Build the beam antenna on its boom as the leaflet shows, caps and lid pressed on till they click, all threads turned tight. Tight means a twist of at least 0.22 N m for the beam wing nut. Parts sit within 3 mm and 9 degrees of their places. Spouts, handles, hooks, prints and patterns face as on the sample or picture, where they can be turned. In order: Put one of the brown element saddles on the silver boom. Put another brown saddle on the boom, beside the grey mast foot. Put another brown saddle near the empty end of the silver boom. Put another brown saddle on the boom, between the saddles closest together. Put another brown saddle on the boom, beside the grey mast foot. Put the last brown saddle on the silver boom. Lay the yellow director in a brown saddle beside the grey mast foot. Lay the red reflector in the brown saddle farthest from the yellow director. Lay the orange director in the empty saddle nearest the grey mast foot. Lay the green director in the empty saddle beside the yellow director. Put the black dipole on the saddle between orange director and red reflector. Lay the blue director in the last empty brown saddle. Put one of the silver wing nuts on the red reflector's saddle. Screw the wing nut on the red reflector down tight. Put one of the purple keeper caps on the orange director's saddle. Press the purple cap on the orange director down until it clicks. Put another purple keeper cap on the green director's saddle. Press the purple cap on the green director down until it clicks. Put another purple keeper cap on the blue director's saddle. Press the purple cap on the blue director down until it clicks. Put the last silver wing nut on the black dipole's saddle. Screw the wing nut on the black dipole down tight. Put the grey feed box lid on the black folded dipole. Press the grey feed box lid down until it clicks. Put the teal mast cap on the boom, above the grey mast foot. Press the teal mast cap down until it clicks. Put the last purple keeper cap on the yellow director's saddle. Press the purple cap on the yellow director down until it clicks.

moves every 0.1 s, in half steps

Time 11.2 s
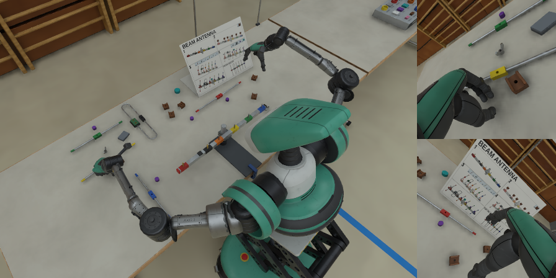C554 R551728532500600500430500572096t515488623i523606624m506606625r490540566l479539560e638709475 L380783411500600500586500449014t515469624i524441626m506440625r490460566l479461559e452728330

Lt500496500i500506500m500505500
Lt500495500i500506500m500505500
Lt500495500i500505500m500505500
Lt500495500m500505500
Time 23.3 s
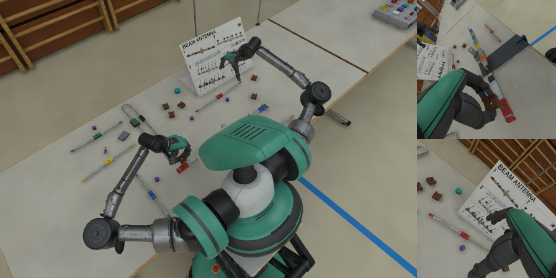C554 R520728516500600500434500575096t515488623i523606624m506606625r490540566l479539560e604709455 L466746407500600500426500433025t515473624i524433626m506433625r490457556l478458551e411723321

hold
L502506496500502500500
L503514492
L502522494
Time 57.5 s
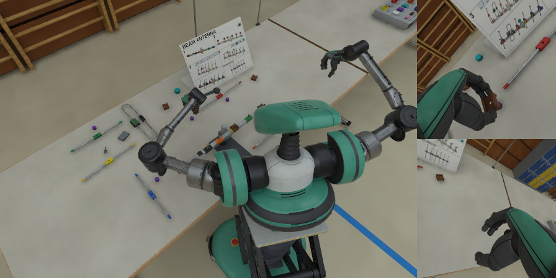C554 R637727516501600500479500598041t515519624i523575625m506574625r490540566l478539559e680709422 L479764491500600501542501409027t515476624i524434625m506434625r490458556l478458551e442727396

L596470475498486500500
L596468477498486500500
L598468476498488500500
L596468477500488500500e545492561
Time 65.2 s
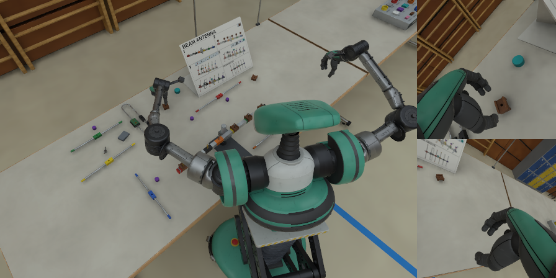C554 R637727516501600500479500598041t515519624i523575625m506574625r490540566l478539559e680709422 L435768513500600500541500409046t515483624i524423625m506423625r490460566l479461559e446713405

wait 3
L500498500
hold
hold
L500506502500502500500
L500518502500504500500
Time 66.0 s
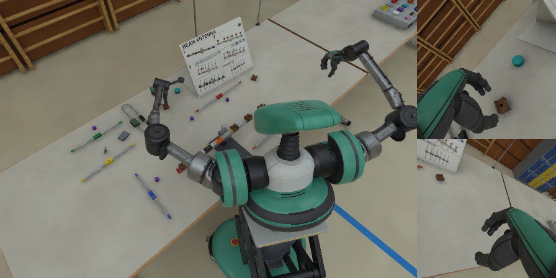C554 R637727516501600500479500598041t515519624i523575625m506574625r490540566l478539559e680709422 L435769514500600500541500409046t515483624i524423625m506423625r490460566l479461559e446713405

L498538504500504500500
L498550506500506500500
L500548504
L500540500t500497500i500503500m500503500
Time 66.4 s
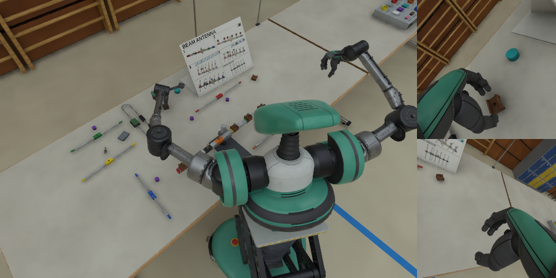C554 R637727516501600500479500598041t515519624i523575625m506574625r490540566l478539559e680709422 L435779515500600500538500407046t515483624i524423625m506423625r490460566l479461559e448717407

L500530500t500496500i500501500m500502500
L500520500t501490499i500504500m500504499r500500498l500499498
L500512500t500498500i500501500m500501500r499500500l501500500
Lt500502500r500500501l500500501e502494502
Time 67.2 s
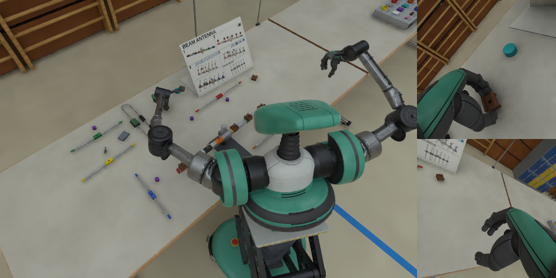C554 R637727516501600500479500598041t515519624i523575625m506574625r490540566l478539559e680709422 L435783514500600500538500407033t515477624i524429625m506429625r490460566l478461560e448718408

Lt500497500i500505500m500505500
Lt500497500i500505500m500505500
Lt500502500i500505500m500502500
Lt500497500i500501500
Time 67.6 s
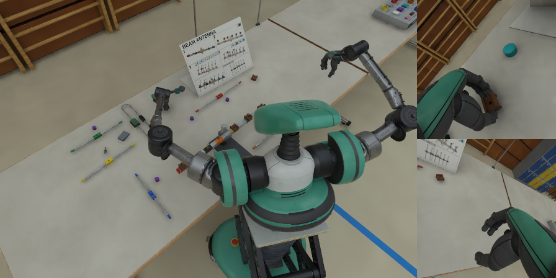C554 R637727516501600500479500598041t515519624i523575625m506574625r490540566l478539559e680709422 L435783514500600500538500407030t515478624i524433626m506433626r490460566l478461560e448718408

Lt501490498i499502499m500504498r500500498l501500498
Lt502482496i499505498m500507497r500500497
Lt501483496i499507498m500508497r500500497l501500497
Lt501483496i499509498m500509497r500500497l501500497
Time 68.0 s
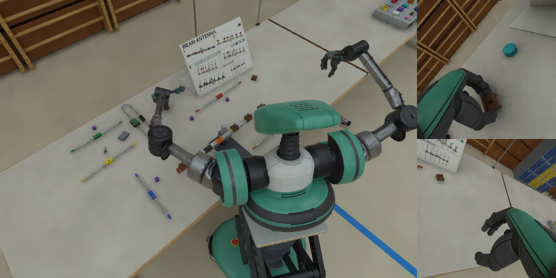C554 R637727516501600500479500598041t515519624i523575625m506574625r490540566l478539559e680709422 L435783514500600500538500407027t515475624i523433625m506433625r490460563l479461557e448718408

Lt501484496r500500497
Lr500500497l501500498
Lr500500497l500500498
hold
L500496500r500499497l500500498
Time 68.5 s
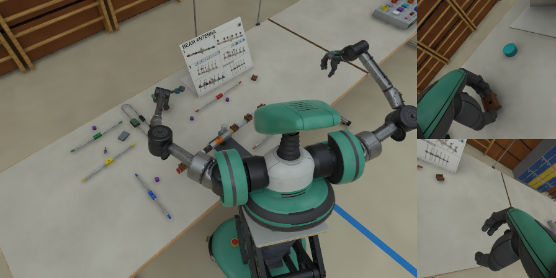C554 R637727516501600500479500598041t515519624i523575625m506574625r490540566l478539559e680709422 L435783514500600500538500407027t515475624i523433625m507433625r490460559l479461554e448718408

L502484500
L506470498
L527456486500502500500r499499499l500499499
L552450474
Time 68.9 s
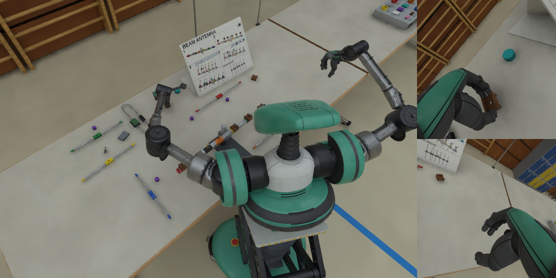C554 R637727516501600500479500598041t515519624i523575625m506574625r490540566l478539559e680709422 L438776513500600500537500407027t515475624i523433625m507433625r490459557l479460552e447716406

L575456462500504500500
L591466453r500499499l500499499
L598472450498504498500e483482467
L598472450498506498500e490478479
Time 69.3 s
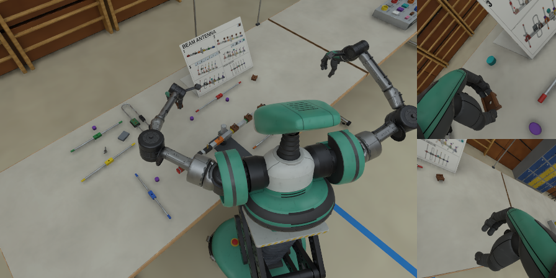C554 R637727516501600500479500598041t515519624i523575625m506574625r490540566l478539559e680709422 L458769503500600501535501406027t515475624i523433625m507433625r490458556l478459551e442712398

L598472450498506500500e493484483
L598470450498504500500e497488492
L598472450498504498500e500492498
L599470452498506498500e502486502
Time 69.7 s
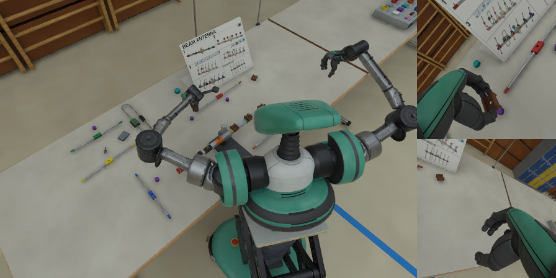C554 R637727516501600500479500598041t515519624i523575625m506574625r490540566l478539559e680709422 L478762493500600501532501405027t515475624i523433625m507433625r490458556l478459551e441709395

L598472450
L600472450498504500500
L600472450498506500500
L599470452
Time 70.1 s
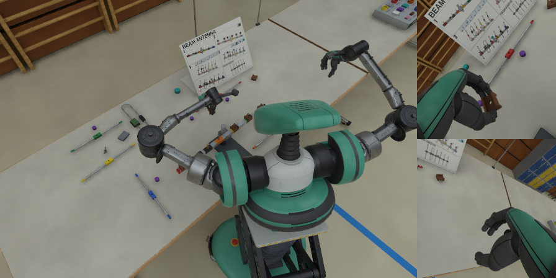C554 R637727516501600500479500598041t515519624i523575625m506574625r490540566l478539559e680709422 L499756482500600500528501404027t515475624i523433625m507433625r490458556l478459551e443706398

L597470452498504498500e523474532
L599470452500506498500e529468536
L598472450
L596472450498504500500
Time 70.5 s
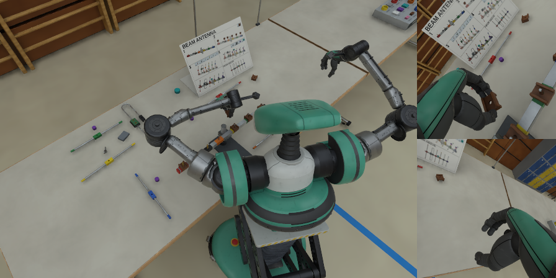C554 R637727516501600500479500598041t515519624i523575625m506574625r490540566l478539559e680708422 L521750472500600501526501403027t515475624i523433625m507433625r490458556l478459551e449700406

L596472450498506500500
L595470453e558464550
L591472455498504500500
L583474460498504500500
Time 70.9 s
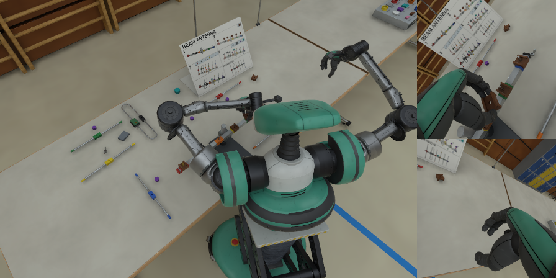C554 R637727516501600500479500598041t515519624i523575625m506574625r490540566l478539559e680709422 L541744462500600500522500402027t515475624i523433625m507433625r490458556l478459551e460694416

L562480469500504500500
L539488479
L517494491
L506498498
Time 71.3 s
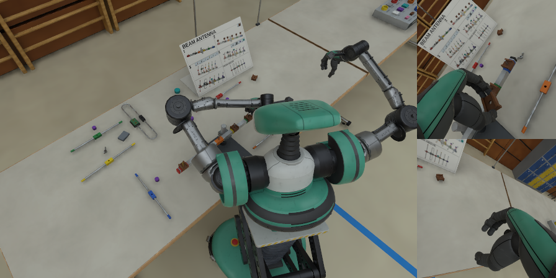C554 R637727516501600500479500598041t515519624i523575625m506574625r490540566l478539559e680709422 L548742458500600500521501402027t515475624i523433625m507433625r490458556l478459551e468691421

hold
hold
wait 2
B500499508
B501497521
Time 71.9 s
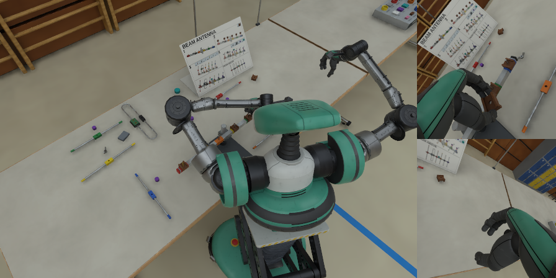C554 R635727517501600500478500597041t515519624i523575625m506574625r490540566l478539559e680709423 L547742458500600500522500403027t515475624i523433625m507433625r490458556l478459551e467691421

B502495536
B503494548
B504493559
B504492568
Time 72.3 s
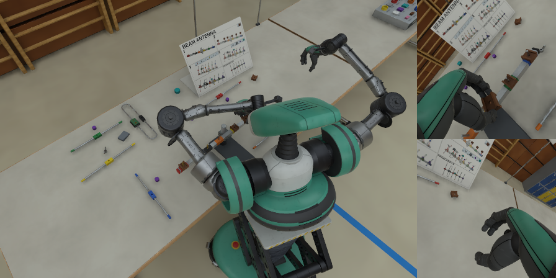C554 R612727528501600500463500593041t515519624i523575625m506574625r490540566l478539559e671709439 L533742456500600500537500407027t515475624i523433625m507433625r490458556l478459551e461691408

Lt500483496i500507498m499508498r500499499l500499500 B504491573
B504490574
B504491571
B504492566
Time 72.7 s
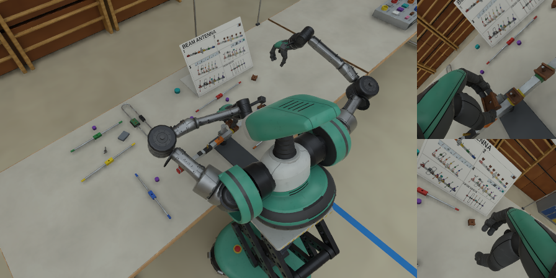C554 R577727536501600500444500583041t515519624i523575625m506574625r490540566l478539559e654709463 L516742449500600500556500417027t514475624i524433625m506433626r490457556l478458551e456691387

B504493558
B503494547
B502496534
Lt502484496 B501497519
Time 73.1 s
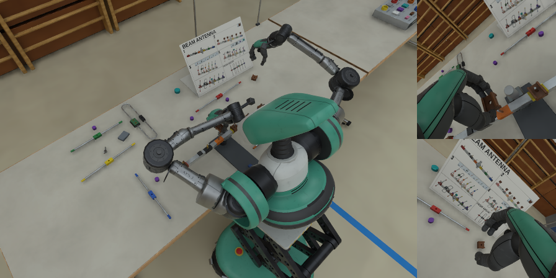C554 R555727538501600500434500575041t515519624i523575625m506574625r490540566l478539559e639709476 L506742443500600500566500425027t514475624i524433625m506433626r490457556l478458551e454691372

hold
hold
hold
hold
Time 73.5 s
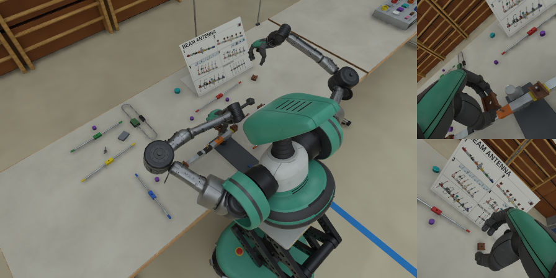C554 R555727538501600500434500575041t515519624i523575625m506574625r490540566l478539559e638709477 L506742443500600500566500425027t515475624i524433625m506433626r490457556l478458551e454691371

hold
hold
L500510498
L498520494t503483496
L495524492
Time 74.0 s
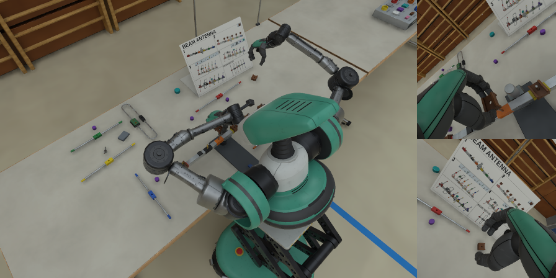C554 R555727538501600500434500575041t515519624i523575625m506574625r490540566l478539559e638709477 L506744443500600500566500425027t515475624i524433625m506433626r490457556l478458551e454692371

L496520494500498500500
L498512496
hold
hold
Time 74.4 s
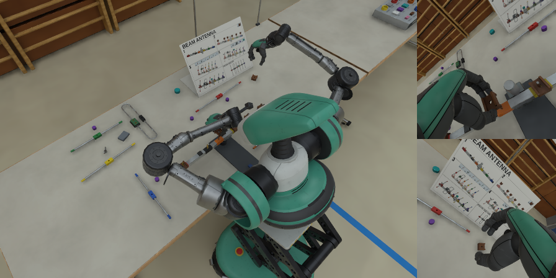C554 R555727538501600500434500575041t515519624i523575625m506574625r490540566l478539559e638709477 L505747442500600500567500426027t516475624i524433625m506433626r490457556l478458551e453693371

hold
L502508496500502500500
L501516492500504500500
L502522494500504500500
L500524498
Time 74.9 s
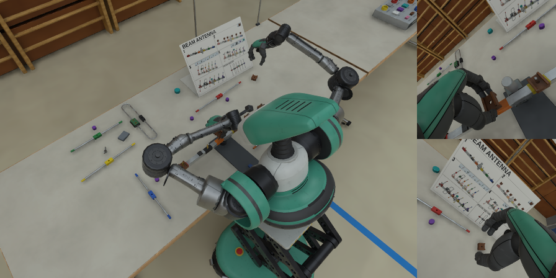C554 R555727538501600500434500575041t515519624i523575625m506574625r490540566l478539559e638709477 L505750441500600500566500424027t516475624i524433625m506433626r490457556l478458551e452695371

L500524498
L500520500
L500512500
Lt500484496i499508498
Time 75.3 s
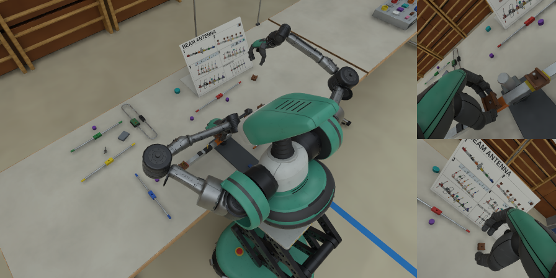C554 R555727538501600500434500575041t515519624i523575625m506574625r490540566l478539559e638709477 L505755441500600500565500424027t516475624i524433625m506433626r490457556l478458551e452697371

hold
hold
L500508500
L500518500
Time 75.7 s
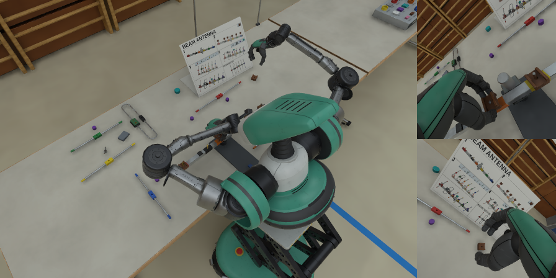C554 R555727538501600500434500575041t515519624i523575625m506574625r490540566l478539559e638709477 L505755441500600500565500424027t515475624i524433625m506433626r490457556l478458551e452697371

L502524498e500504504
L502522498t501488497i499506499m500507498
L500512500t500496499i500502499m500502499
Lt500501500i500499500m500499500
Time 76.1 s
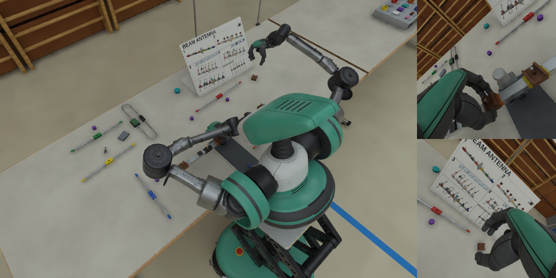C554 R555727538501600500434500575041t515519624i523575625m506574625r490540566l478539559e638709477 L505760441500600500565500424028t515475624i524432625m506433626r490457556l478458551e452698372

Lt500501500i500499500m500499500
Lt500502500i500498500m500498500
Lt500502500i500498500m500498500
Lt500505500i500495500m500494500r500501501l500501501
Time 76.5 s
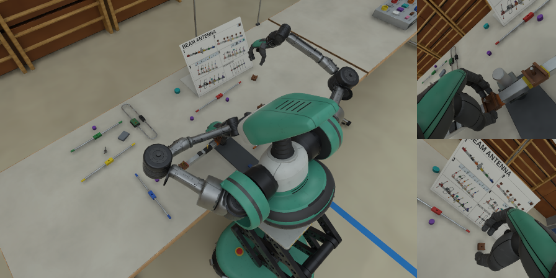C554 R555727538501600500434500575041t515519624i523575625m506574625r490540566l478539559e638709477 L505760441500600500565500424033t515478624i524430625m506430626r490457556l478458551e452698372

Lt500503500m500495499r500501502l500500503
Lr500502506l500501504
Lr500501504l501502506
Lr500503504
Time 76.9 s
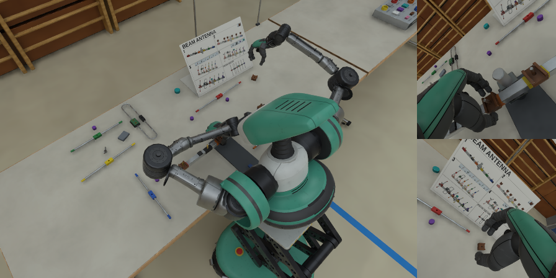C554 R555727538501600500434500575041t515519624i523575625m506574625r490540566l478539559e638709477 L505760441500600500565500424040t515481624i524426625m506425625r490459560l478460555e452698372

Li499500500r500502503l500500502
Lr500501503l500500502
Lr500500502
Lr500500502
R500500500t500498500i500503500m500503500 L500498498r500500502
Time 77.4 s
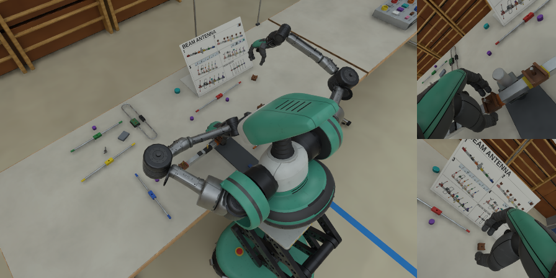C554 R555727538501600500434500575041t515519624i523575625m506574625r490540566l478539559e638709477 L505760441500600500565500424040t515481624i523426625m506425625r490461564l478460559e452698372

R500504504500506500500 L500486498r500499501
R503512512500512500500i500502500 L496472498r500499501
R506524522500522500500 L477456492
R508536531500534500500 L455448483
